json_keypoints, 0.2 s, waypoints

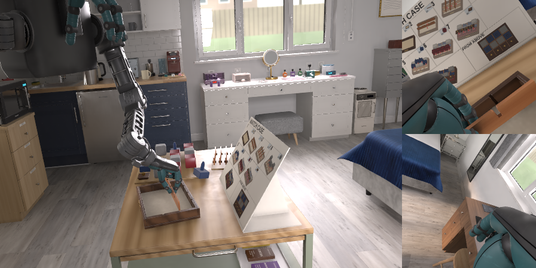R 598 -448 606, 0 0 -100, 100 0 0, 96, tips 15 -12 123, 21 106 124, 4 106 125, -13 107 122. L 445 10 72, 4 10 -99, -77 -63 -9, 1, tips 15 -38 124, 24 -54 125, 6 -54 125, -10 -43 56. Base. Camera 1032 -936 590, -42 87 -28, 91 41 -7
{"right": {"points": [598.0, -448.0, 726.4, 539.9, -447.9, 606.5, 655.9, -447.7, 606.3], "thumb": [15.0, -12.0, 123.1], "index": [21.1, 105.6, 124.2], "middle": [4.0, 106.3, 125.3], "ring": [-12.5, 106.7, 121.6]}, "left": {"points": [440.0, -1.9, 190.9, 437.3, 3.1, 70.6, 453.2, 16.0, 72.6], "thumb": [15.3, -38.4, 124.4], "index": [24.0, -54.1, 125.4], "middle": [6.3, -53.8, 125.4], "ring": [-9.9, -42.9, 55.7]}, "base": [0.0, 0.0, 0.000]}

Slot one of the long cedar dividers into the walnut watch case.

{"right": {"thumb": [14.9, -12.0, 123.1]}, "left": {"points": [443.6, -3.2, 190.5, 439.7, 2.2, 70.2, 455.3, 14.6, 71.9], "thumb": [16.2, -49.7, 120.8], "index": [22.7, -48.5, 123.4], "middle": [5.5, -48.2, 122.3], "ring": [-9.8, -42.1, 56.1]}, "base": [-0.2, -0.1, 0.000]}
